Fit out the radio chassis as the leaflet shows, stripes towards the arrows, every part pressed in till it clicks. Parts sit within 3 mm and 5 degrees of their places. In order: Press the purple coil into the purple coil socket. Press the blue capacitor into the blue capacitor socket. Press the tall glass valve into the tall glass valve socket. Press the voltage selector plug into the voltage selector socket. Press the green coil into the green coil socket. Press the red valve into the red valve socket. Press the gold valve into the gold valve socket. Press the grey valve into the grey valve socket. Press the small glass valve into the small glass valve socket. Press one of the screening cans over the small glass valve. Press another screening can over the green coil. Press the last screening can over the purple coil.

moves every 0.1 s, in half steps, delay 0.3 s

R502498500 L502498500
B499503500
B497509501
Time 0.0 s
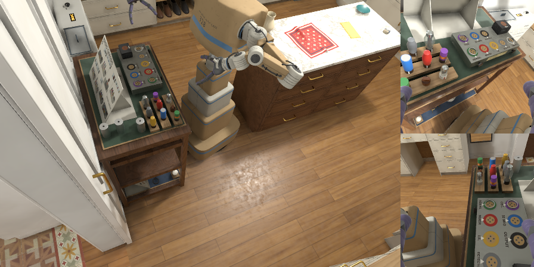C558 R437753598546554429412515455126t500426646i500574647e443726689 L519755502427561531512468594126t500575646i500426647e623728474

B495518501
B492528502
B490537503
B488543503
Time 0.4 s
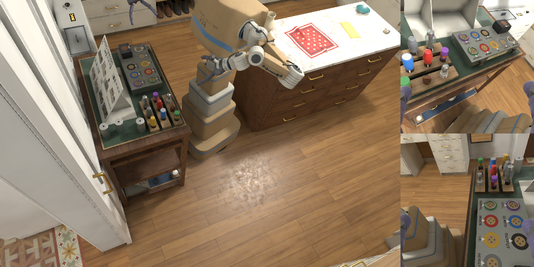C558 R439753596546554429412515455126t500426646i500574647e446726687 L522755500428562531512468594126t500575646i500426647e627728472

L504498501 B486549503
B484555504
B483558505
B483558505
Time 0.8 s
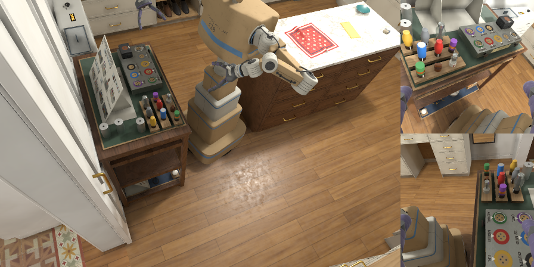C558 R455753584546554430413515454126t500426646i500574647e460726675 L538755489427562530511467594126t500575646i500426647e642728462

R504496501 B483558504
B483557504
B485551504
B487547504
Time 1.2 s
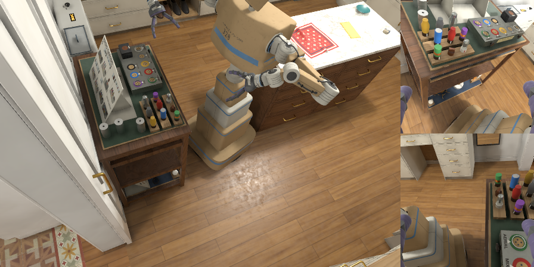C558 R476753568547554430413515453126t500426646i500574647e480726659 L561755474427561529510468594126t500575646i500426647e665728448

B489539503
B491532502
B494521501
B496512501
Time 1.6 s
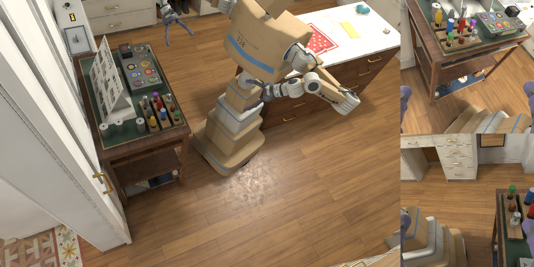C558 R494753554548554431414515452126t500426646i500574647e496726646 L579755462426561529509467594126t500575646i500426647e683728437

hold
hold
R502498502
hold
